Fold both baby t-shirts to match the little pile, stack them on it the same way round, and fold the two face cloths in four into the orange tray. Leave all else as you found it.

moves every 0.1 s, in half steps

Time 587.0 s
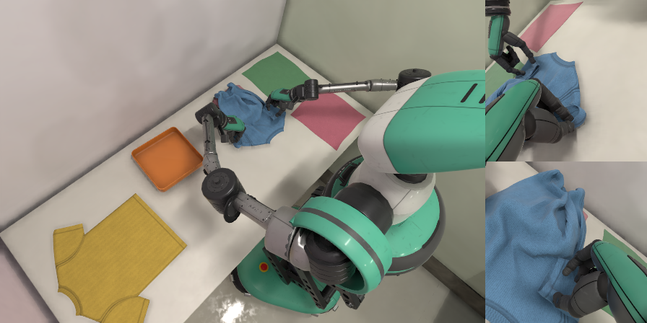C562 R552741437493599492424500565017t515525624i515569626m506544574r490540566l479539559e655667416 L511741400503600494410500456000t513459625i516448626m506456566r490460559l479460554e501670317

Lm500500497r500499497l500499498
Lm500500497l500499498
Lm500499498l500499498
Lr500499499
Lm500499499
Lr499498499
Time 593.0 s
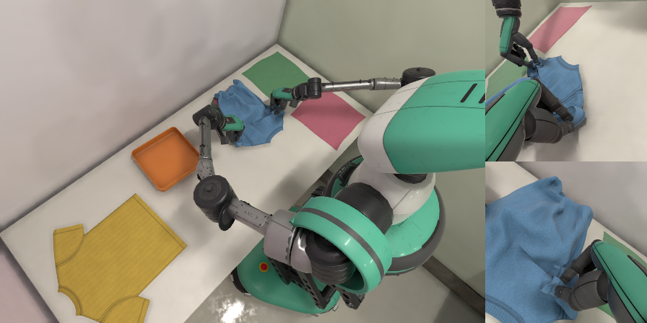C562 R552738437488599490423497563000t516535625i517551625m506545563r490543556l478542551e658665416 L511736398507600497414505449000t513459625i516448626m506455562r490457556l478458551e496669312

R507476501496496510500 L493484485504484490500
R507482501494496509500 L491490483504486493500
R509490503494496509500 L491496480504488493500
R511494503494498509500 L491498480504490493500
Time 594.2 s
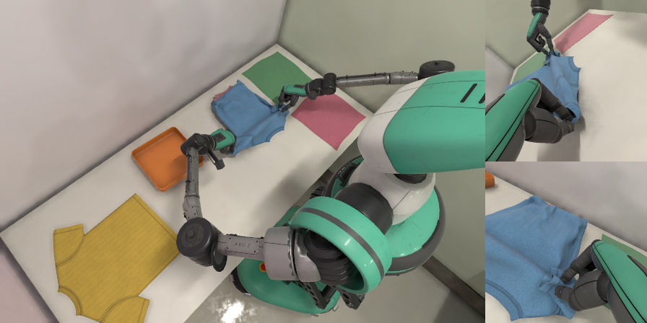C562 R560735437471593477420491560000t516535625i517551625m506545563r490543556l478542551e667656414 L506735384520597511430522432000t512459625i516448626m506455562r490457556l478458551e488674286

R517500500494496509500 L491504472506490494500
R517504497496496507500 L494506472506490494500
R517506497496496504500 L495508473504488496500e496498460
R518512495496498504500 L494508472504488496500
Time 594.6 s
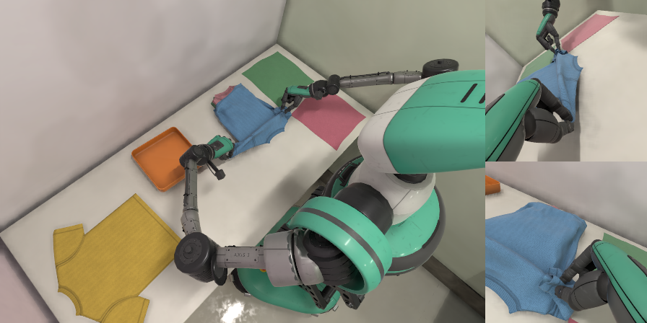C562 R562735436468591472419489558000t516535625i517551625m506545563r490543556l478542551e668654414 L505736379522596516436527428000t512459625i516447626m506455562r490457556l478458551e488674278

R518514495497498506500 L495510470504488496500
R521518495497498506500 L495514470504488496500
R520516497496496504500 L495512473504490496500
R515514495496496504500 L497510475504490496500
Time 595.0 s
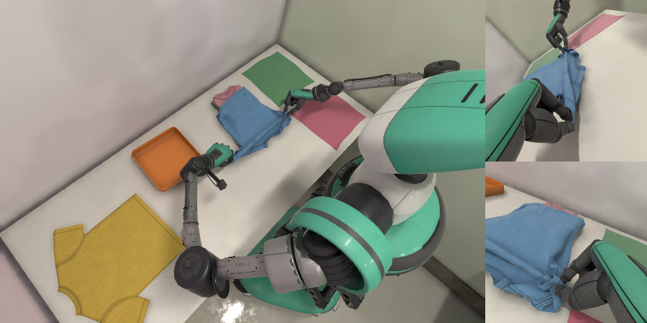C562 R566739435465588469419488557000t516536624i517551625m506545563r490543556l478542551e670654413 L505738374524595521443532424000t512459625i516447626m506455562r490457556l478458551e488675270

R511512494 L500510480504492496500
R510510496500500503500 L500508486503494497500
L497504492
hold
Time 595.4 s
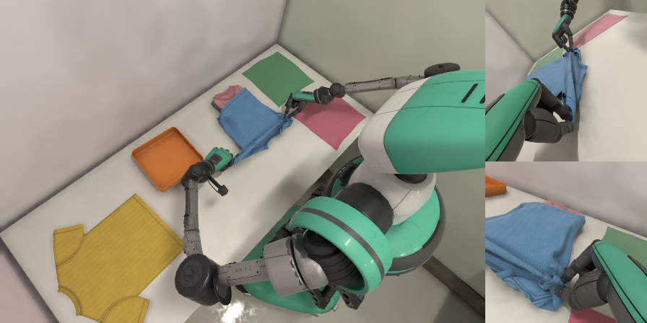C562 R567740434463587468419486557000t516536624i517551625m506545563r490543556l478542551e671656412 L505740371525594524446534423000t512459625i516447626m506455562r490457556l478458551e489676266

R500498503500498500500
hold
hold
hold
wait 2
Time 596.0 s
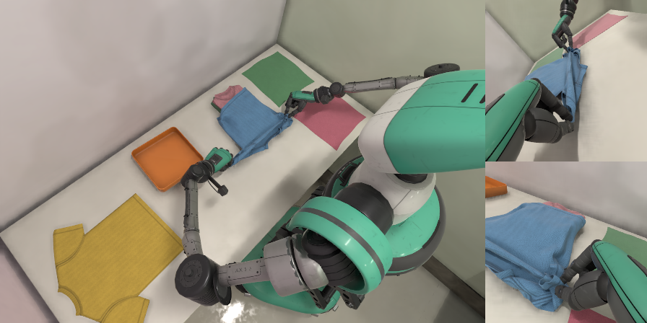C562 R567740434463587468418486556000t516536624i517551625m506545563r490543556l478542551e671656412 L505740371525594524446534423000t512459625i516447626m506455562r490457556l478458551e489676266

Re504506496
R501500499
Re507514490
Re507518487
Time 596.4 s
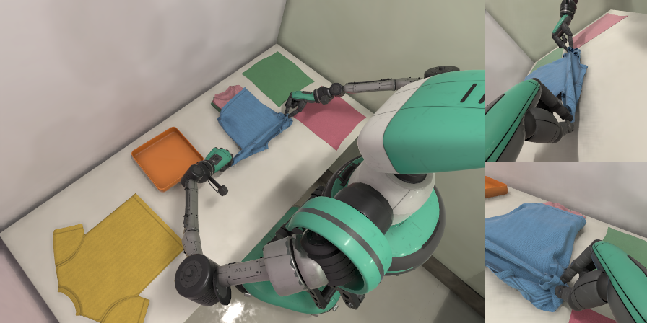C562 R567740434463587468418486556000t516536624i517551625m506545563r490543556l478542551e671657411 L505740371525594524446534423000t512459625i516447626m506455562r490457556l478458551e489676265

R500500500501500499500 L500500500
R499498499504500496500 L507502504499500501500
R497498494507500493500e497490506 L513502510497500503500
R496498490511502491500 L516500515496500504500
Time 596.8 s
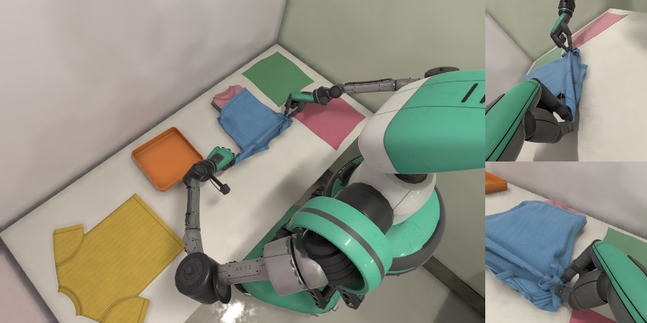C562 R567741433466590471418487556000t516536624i517551625m506545563r490543556l478542551e672658410 L507740373524594523446532422000t512459625i516447626m506455562r490457556l478458551e489676266

R490498485513502490500 L519498518496500504500
R488496483514502491500 L521500515493500504500
R490498479515502490500 L520500511493498504500
R491498480517502488500 L516498507494498506500
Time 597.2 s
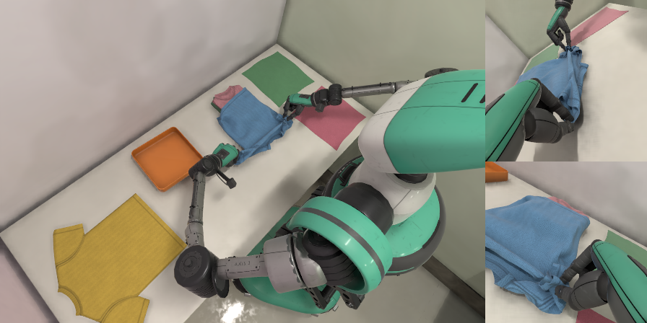C562 R565740430472594482418486556000t516536624i517551625m506545563r490543556l478542551e672658410 L510740375521596519446527421000t512459625i516448626m506455562r490457556l478458551e488675270

R493498482515502490500 L513498501496498504500
R495498482511500494500 L511498494496496501500
R498500479508498497500 L511500488496494501500
R501500476507498498500 L514500486497494503500
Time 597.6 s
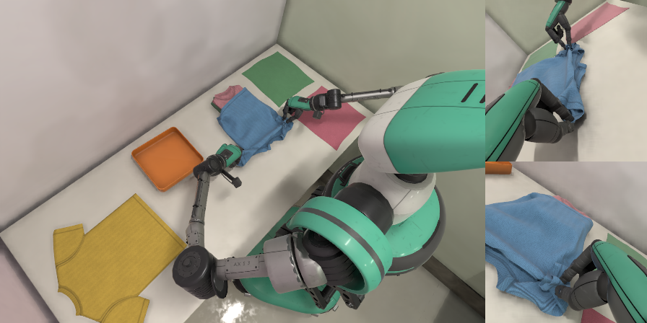C562 R565740427475596489418485555000t516536624i517551625m506545563r490543556l478542551e673661408 L513740374519597516448524418000t512459625i516448626m506455562r490457556l478458551e488674269

R504500473507498498500 L514500483496494504500e490482487
R507500473507498498500 L512498481497492503500
R507500476507498498500 L511498483497494503500
R505498480504498499500 L510500484497496500500
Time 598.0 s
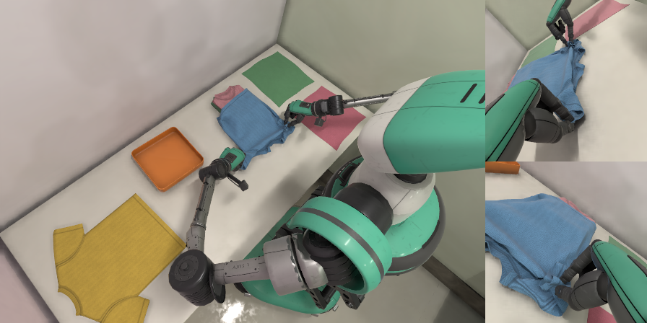C562 R566740422476597494417483554000t516536624i517551625m506545563r490543556l478542551e675662406 L515740371516598515451521415000t512459625i516448626m506455562r490457556l478458551e486671266

R504500484 L507500490
L504500493
R501500499
hold
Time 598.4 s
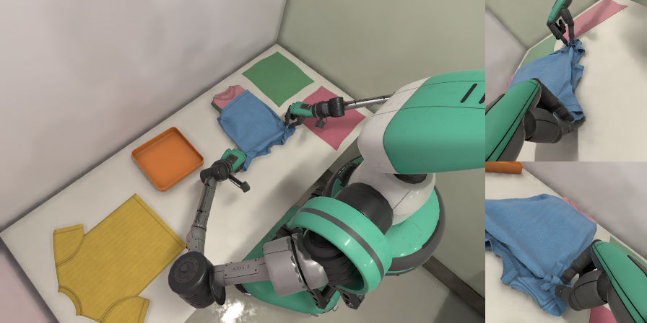C562 R566740421476597494417483553000t516536624i517551625m506545563r490543556l478542551e675662406 L516740370516598515451521415000t512459625i516448626m506455562r490457556l478458551e486670265

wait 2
Rt503530487i506470484
Rt501518493i503484492m500499504r500499502l500500502
Rt500502498i500504499m500500506r500498506l501497504
Rt499494500i498514500m500498508r500497509l501498506
Rt499492500i498516500l500499504
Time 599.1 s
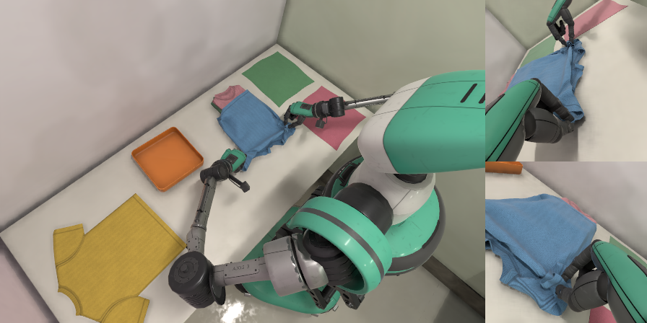C562 R567740421476597494417483553000t516536623i516556625m506544569r490541561l479540555e676662406 L516740370516598515451521415000t512459625i516448626m506455562r490457556l478458551e486670265

Rt499491501i498513500m500499504r500499505l500500502
Rt500496500i499504500m500500502l500500502
Rt500499500i500499500m500500502 L500500500500498500500
Rt500502500i501500500m500501502l501499503
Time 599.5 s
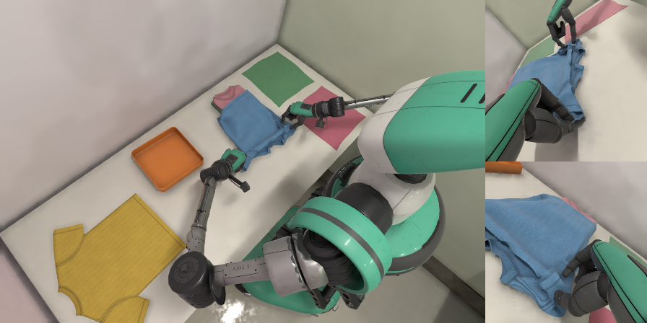C562 R567740421476597494417483553012t515528624i515567625m506543573r490540566l478540558e676662406 L516740370516598515452521415000t512459625i516448626m506455562r490457556l478458551e486670265

Rt501506499i501496499m500501500r500500499l501500501
Rt501510498i501493498m500500497r500500497l500500498
Rt501510498i501491498l501500497
Rm500500497r500500497l501500497
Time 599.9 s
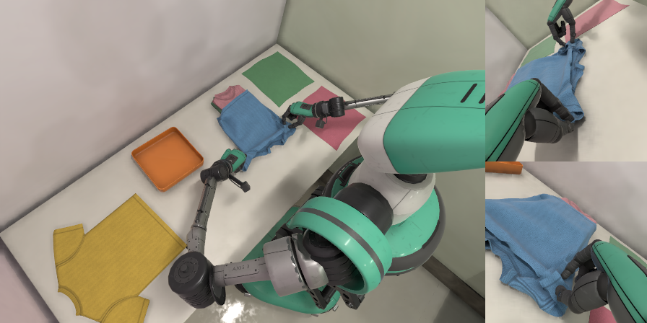C562 R567740421476597494417483553000t516537623i516560624m506543571r490540564l479539557e676662406 L516740370516598515452521415000t512459625i516448626m506455562r490457556l478458551e486670265

Rt499492502i499504502m500500502r500500502l500500502
R500496500t499490502r500500502
R500492500501500499500
R499486499501498499500m500501502r500500501l500500502
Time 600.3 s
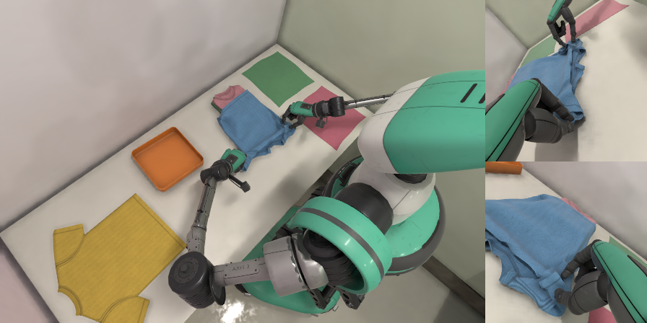C562 R567739421477597494417483553009t515530624i515564626m506543573r490540565l479539559e676661406 L516740370516598515452521415000t512459625i516448626m506455562r490457556l478458551e486670265

R499478499500496497500
R500474497500496494500
R501472499500496494500
R500474497500492494500
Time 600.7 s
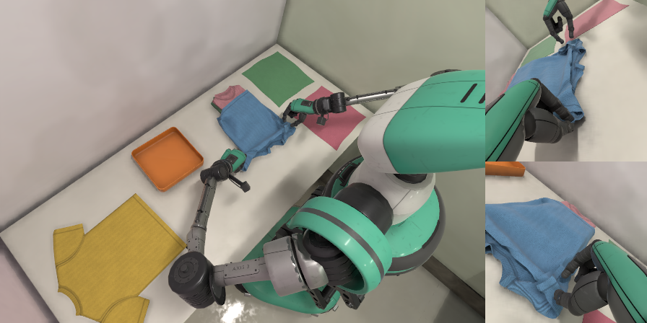C562 R566735420479598494415485551010t515529624i515564626m507544574r490540566l479539560e675657408 L516740370516598515452521415000t512459625i516448626m506455562r490457556l478458551e486670265

R499476496500484494500
R497476492501476493500
R496476490501472493500
R494480486501470493500
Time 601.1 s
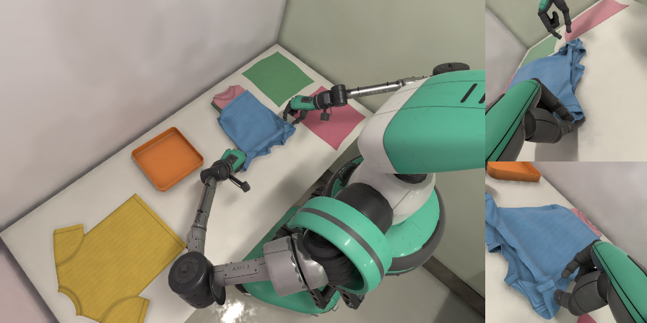C562 R566730419485599492408489537010t515529624i515564626m507544574r490540566l479539560e674652410 L516740370516598515452521415000t512459625i516448626m506455562r490457556l478458551e486670265

R493482482500470492500
R491484478500470492500
R492486476500474494500
R493488479500478494500
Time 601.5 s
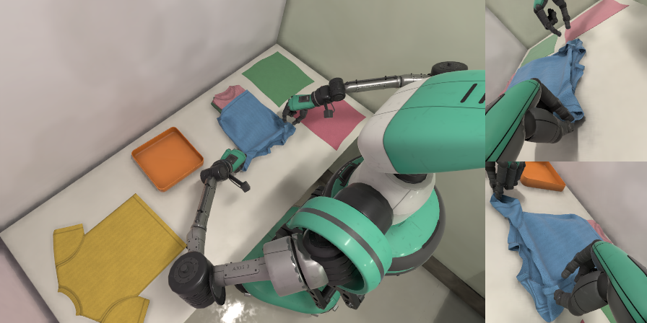C562 R565727415492599491402494518010t515529624i515564626m507544574r490540566l479539560e673653411 L516740370516598515452521415000t512459625i516448626m506455562r490457556l478458551e486670265

R494492483500482494500
R496494487500486497500
R498498493
R500500497500498500500
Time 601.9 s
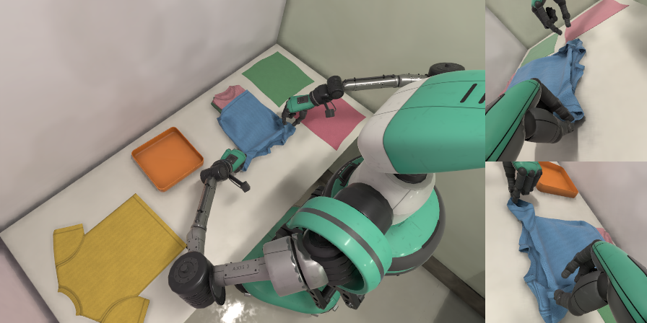C562 R564726412495599490400496508010t515529624i515564626m507544574r490540566l479539560e672655411 L516740370516598515452521415000t512459625i516448626m506455562r490457556l478458551e486670265

hold
hold
hold
R497498503 L497500503 B499500500
R496498507 L496500507 B497501500
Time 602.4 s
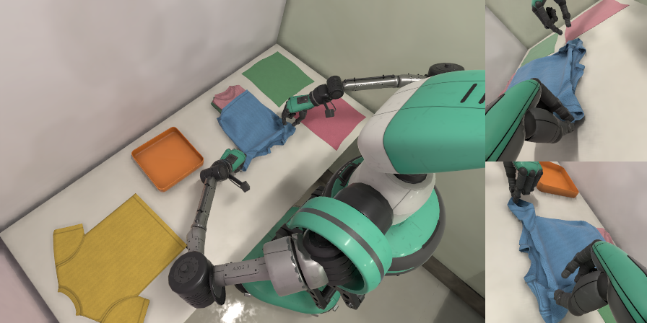C562 R564726412496599490400496508010t515529624i515564626m507544574r490540566l479539560e672655411 L516740370516598515452521415000t512459625i516448626m506455562r490457556l478458551e486670265

R495498511 L496498510 B495502500
R496498513 L495498511 B493503500
R493498516 L492498514 B491503500
R492500520 L489500520 B489504500
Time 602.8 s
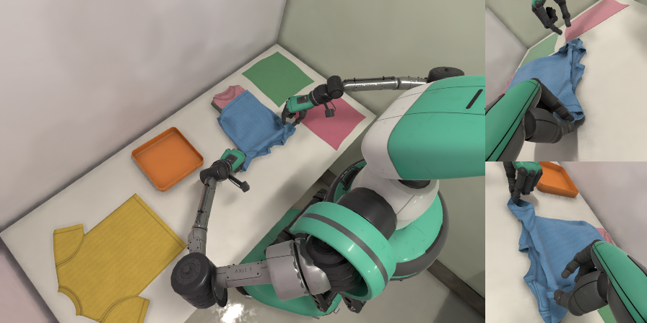C562 R564726412496599490400497508010t515529624i515564626m507544574r490540566l479539560e672657409 L516740370517598515452521415000t512459625i516448626m506455562r490457556l478458551e488671265

R489500523 L491498524 B488504500
R488498524 L489498526 B487504500
R488498527 L488498527 B486505500
R488500530 L486500529 B485505500
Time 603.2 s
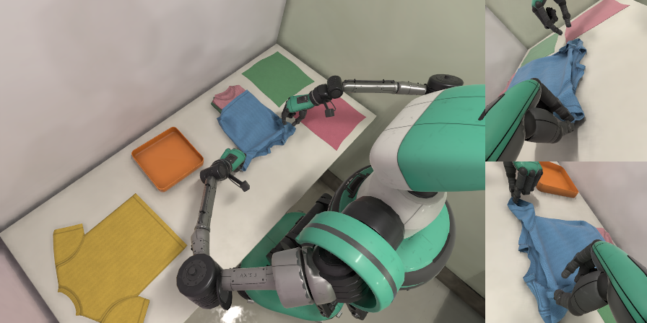C562 R564726412496599490400496508010t515529624i515564626m507544574r490540566l479539560e672660404 L516740370517598515452521415000t512459625i516448626m506455562r490457556l478458551e490672264

R485498530 L485500530500500503500 B484505500
R485498530 L485500530 B484505500
R486498531 L485498533 B484506500
R486498531 L486498531 B484506500
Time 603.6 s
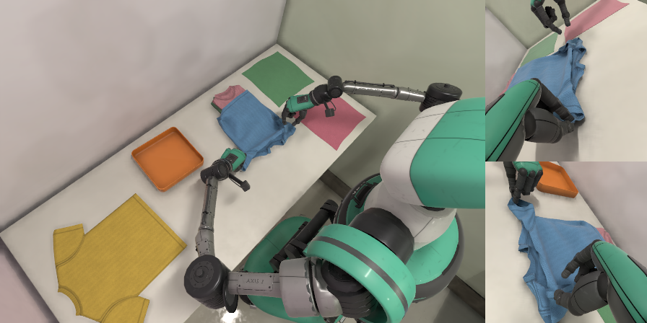C562 R564726412496599490400496508010t515529624i515564626m507544574r490540566l479539560e672664399 L515740370515598515452520415000t512459625i516448626m506455562r490457556l478458551e494674264

R485500530 L485500530 B484506500
R486500529 L486500529e505500530 B485505500
R488500527 L488498527e503498528 B486505500
R489498526 L489498526e503500525 B486504500
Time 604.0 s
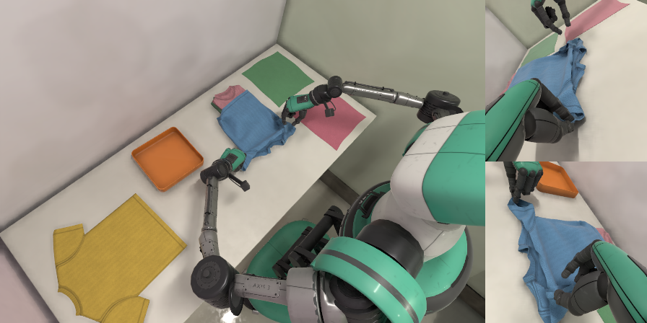C562 R564726412496599490400497508010t515529624i515564626m507544574r490540566l479539560e670667394 L516740370516598514452520415000t512459625i516448626m506455562r490457556l478458551e498674264

R489500523 L489500523e506502523 B488504500
R490498519 L490500519e506502520 B490504500
R493498516 L492498517e506500517 B491504500
R493502513 L493502513e503502514 B492502500
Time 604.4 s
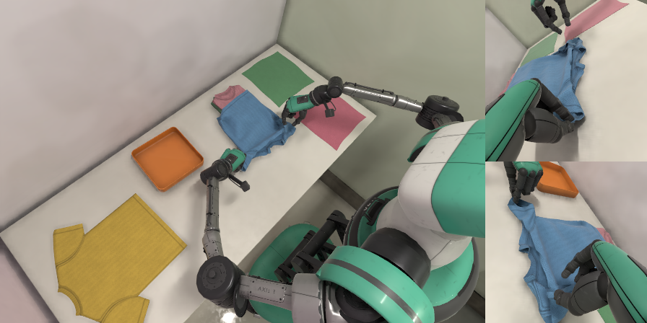C562 R564726412496599490400497508010t515529624i515564626m507544574r490540566l479539560e669669390 L516740370516598514452520415000t512459625i516448626m506455562r490457556l478458551e501674264

R496498510 L496498510 B495501500
R499500507 L497500506 B497501500
hold
hold
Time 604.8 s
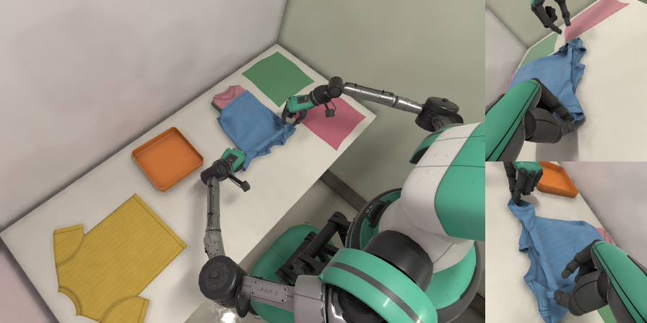C562 R564726412496599490400496508010t515529624i515564626m507544574r490540566l479539560e669670389 L516740370516598515452520415000t512459625i516448626m506455562r490457556l478458551e502675264

hold
hold
hold
Rt500501500i500498500
R499502496500494500500t500505500i500494500
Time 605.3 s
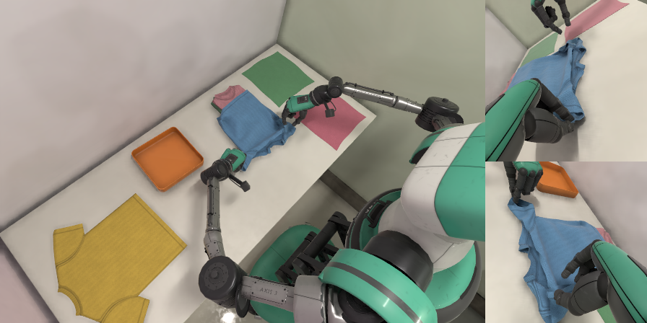C562 R564726412496599490400497507010t515529624i515564626m507544574r490540566l479539560e669670389 L516740370515598515452520415000t512459625i516448626m506455562r490457556l478458551e502675264

R497506492500488503500
R497512486499482504500t500505500i500495500
R497516483499478504500t501500500i500497499
R497520483499472504500t500504499i501493498m500500499l500500499
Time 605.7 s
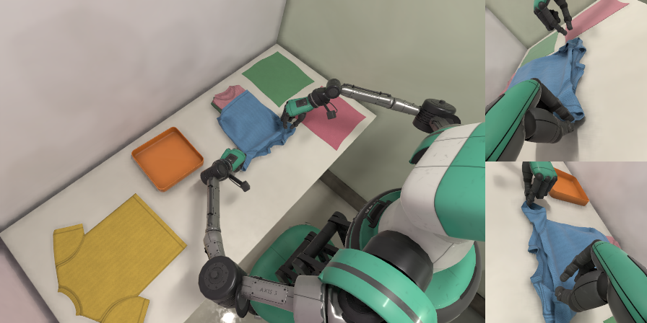C562 R564728409495599489400494494002t515534624i516557625m507544574r490540566l479539560e668671389 L516740370515598515452520415000t512459625i516448626m506455562r490457556l478458551e502675264

R495524485500468506500t500501500i500499500m499500500
R497526486500468506500t500502500i500498500
R497528489500470506500t501505499i501496499m500500499r500501499l501500499
R498530493499480504500t500501500i500502500m500500501r500501500l500500501
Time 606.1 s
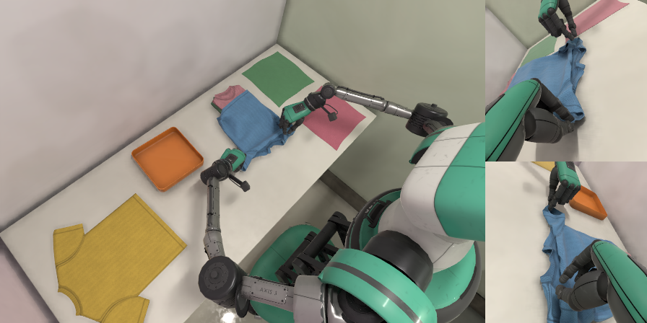C562 R563734406493599488404490472000t516538624i517553625m506544573r490540565l479539559e664676388 L516740370515598515452520415000t512459625i516448626m506455562r490457556l478458551e502674264

R499532496499490501500
R500532497m500500501l500500501
R500530497
R501526499
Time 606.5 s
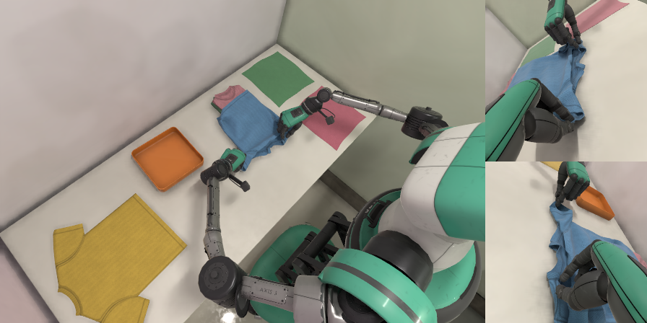C562 R563740406493599487405489470000t515537624i516557625m506544575r490541566l479539560e662679387 L515740370515598515452520415000t512459625i516448626m506455562r490457556l478458551e502674264

R501520499
R500510500
hold
R500500500
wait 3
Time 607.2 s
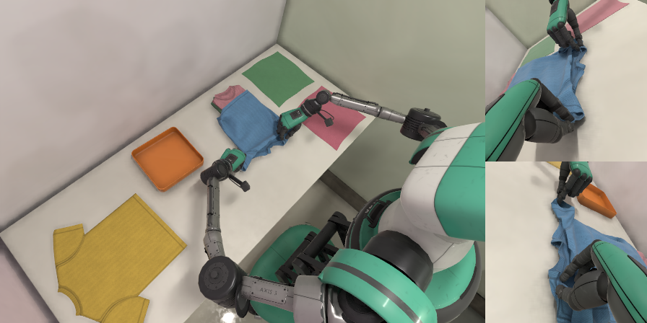C562 R563742406493599487405490470000t515537624i516557625m506544575r490541566l479539560e661680386 L516740370515598515452520415000t512459625i516448626m506455562r490457556l478458551e502675264

R501502499
R501504499
R500504500
R499504499
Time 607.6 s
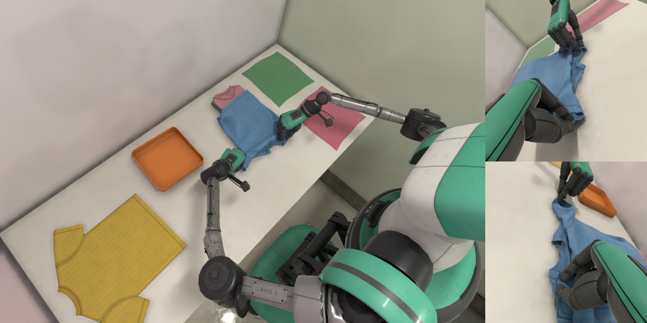C562 R563743406493599487405490470000t515537624i516557625m506544575r490541566l479539560e661680386 L516740370516598515452520415000t512459625i516448626m506455562r490457556l478458551e502675264

R499504499
R500504500
R500504500
hold
Rt500499501
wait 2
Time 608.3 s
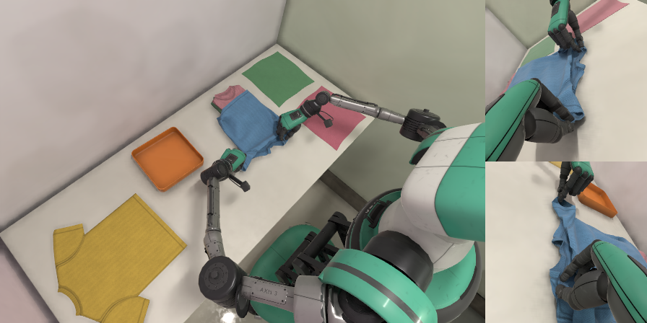C562 R563744406493599487405490470000t515537624i516557625m506544575r490541566l479539560e661680386 L516740370515598515452520415000t512459625i516448626m506455562r490457556l478458551e502675264

R503504497
R506504494t499498500
R508504491
R510504487
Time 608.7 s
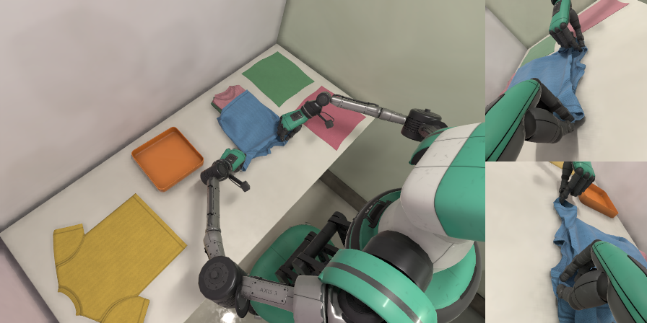C562 R564744405493599487405490470000t514538624i516557625m506544575r490541566l479539560e662680386 L516740370516598515452520415000t512459625i516448626m506455562r490457556l478458551e502675264

R510502484
R512502481t501497501
R515502481t501497501
R515504481
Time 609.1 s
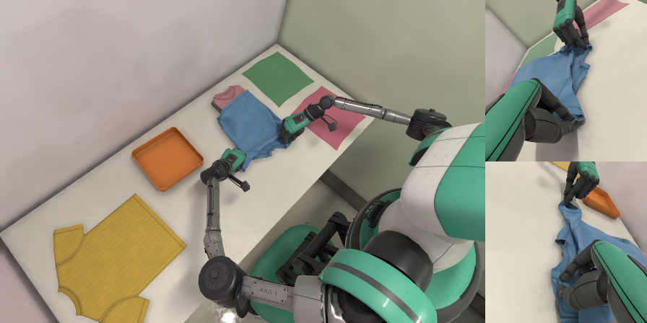C562 R566744401493599487405490470000t514537624i516557625m506544575r490541566l479539560e665679385 L516740370516598515452520415000t512459625i516448626m506455562r490457556l478458551e502675264

R512504481t502496501
R514502483
R515502481
R515502481
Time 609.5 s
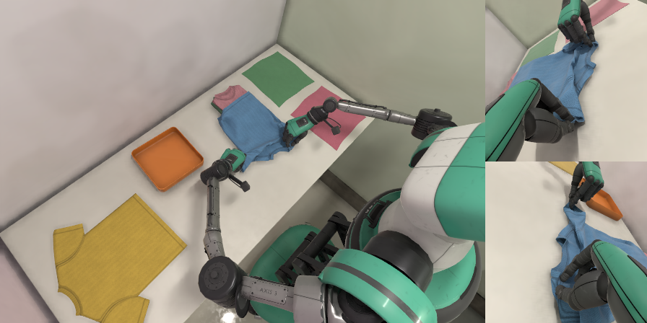C562 R569743398493599487405490470000t515536624i516557625m506544575r490541566l479539560e669678384 L516740370516598515452520415000t512459625i516448626m506455562r490457556l478458551e502675264

R512504481t501497501
R512502481
R511502486
R508504489
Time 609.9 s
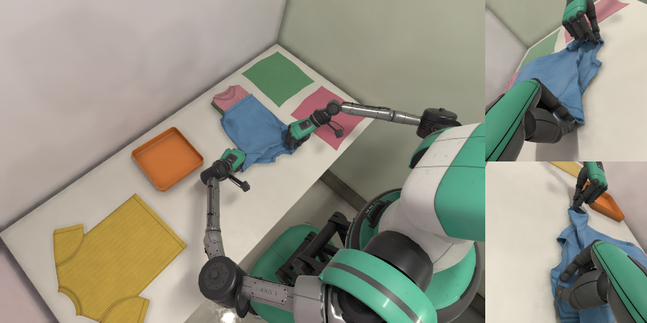C562 R571743395493599487405490470000t515535625i516557625m506544575r490541566l479539560e672676384 L516740370516598515452520415000t512459625i516448626m506455562r490457556l478458551e502675264

R506504491
Rt501498501
hold
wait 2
R504504496 L501500499
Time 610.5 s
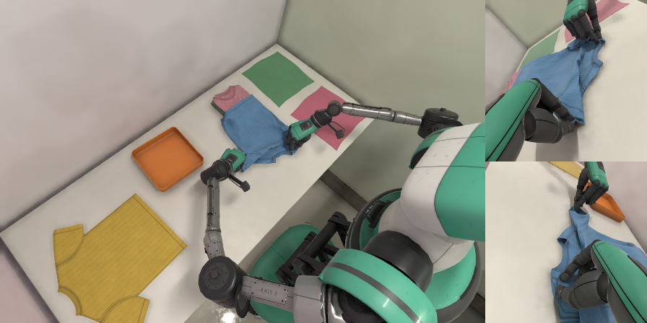C562 R572743394493599487405489470000t515536625i516557625m506544575r490541566l479539560e673676384 L516740370515598515452520415000t512459625i516448626m506455562r490457556l478458551e502675264

R507502493t501498500 L501502496
R508502489500498500500 L503504491499500501500
R510502484 L504504487496500501500
R511502483 L507504484496500501500
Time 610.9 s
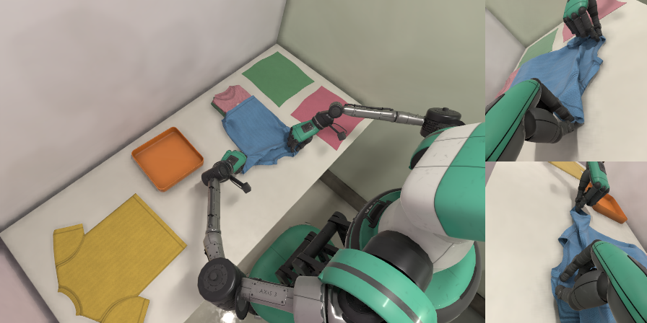C562 R573743392493599487405490469000t515536624i516557625m506544575r490541566l479539560e674675383 L516741368515598513452519414000t512459625i516448626m506455562r490457556l478458551e502674263

R512502479 L505506483496500501500
R514502480 L508506483
R514502477 L508506483496500501500
R514502480 L510504481496500501500
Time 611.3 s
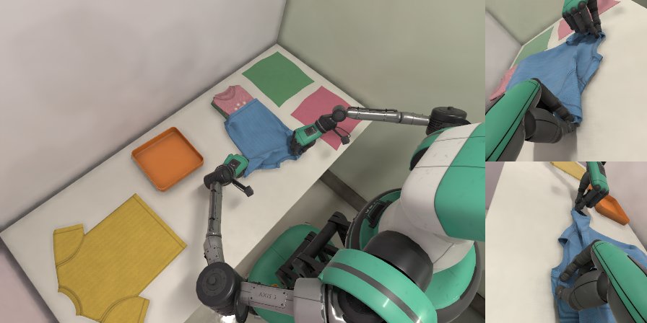C562 R576743388493599487405489469000t515536624i516557625m506544575r490541566l479539560e677673383 L518742364514598510452516414000t512459625i516448626m506455562r490457556l478458551e501674261

R514502480 L507504481496500501500
R512500481t500498501 L510504481
R512500479499502499500 L510504481499498501500
R512502479 L508502480499498501500
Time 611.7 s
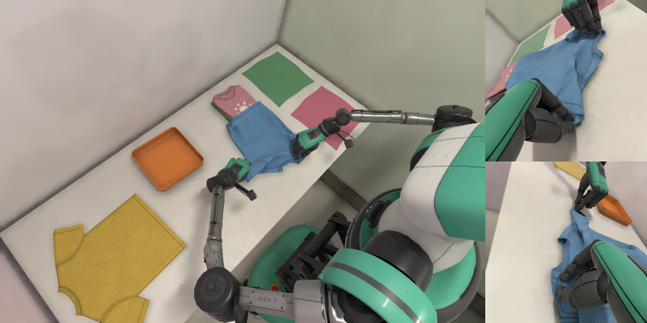C562 R578743384493599487405490470000t515536625i516557625m506544575r490541566l479539560e680670383 L520743360513599509452514413000t512459625i516448626m506455562r490457556l478458551e500673258

R512502479500504500500 L508502480
R514502480 L510502481497498500500
R512500481500504500500 L512502481
R512502481 L511504480500498500500
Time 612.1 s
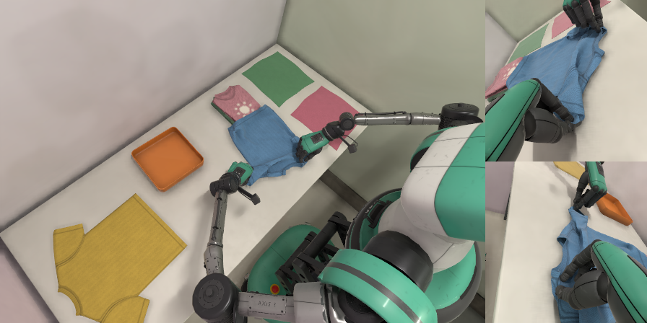C562 R581743380493599488404490473000t515536625i516557625m506544575r490541566l479539560e683667382 L522743357512599508453513413000t512459625i516448626m506455562r490457556l478458551e499672254

R512502481500504500500 L511504477500498500500
R512502481t501499500 L511504477497496500500
R512500481500504500500 L510502479
R512502481 L511502480
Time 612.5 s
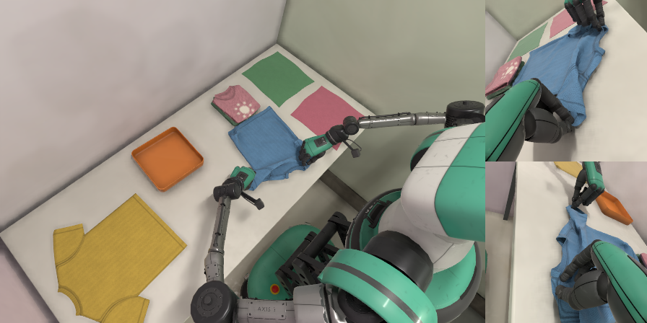C562 R584743377493599488404490475000t515536624i516557625m506544575r490541566l479539560e685663382 L524743353512599508455512412000t510458624i517450625m506455562r490457556l478458551e499672250

R511502483 L512502479500498500500
R511500483499502501500 L512502479t509469485i506528484
R512500481499504499500 L514502477499498501500
R512502481499504499500 L514502477497498500500
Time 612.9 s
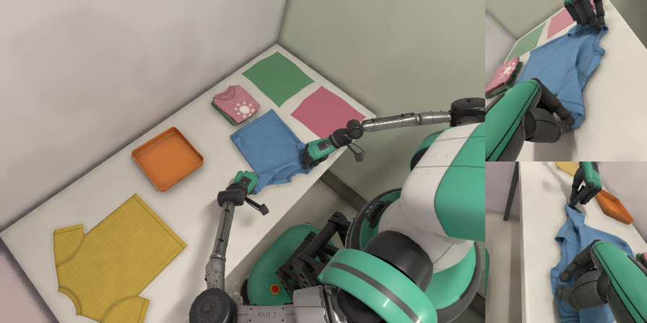C562 R586743373493599487403490477000t515536624i516557625m506544575r490541566l479539560e687660382 L527743348511599507456512411000t507455623i518455623m506455562r490457556l478458551e499671247

R511502483500504500500 L512502479
R511502483 L512500481500496500500t510476489
R510502484500504500500 L514500480t510479491i503514491
R510502484t500498500 L514502480500498500500
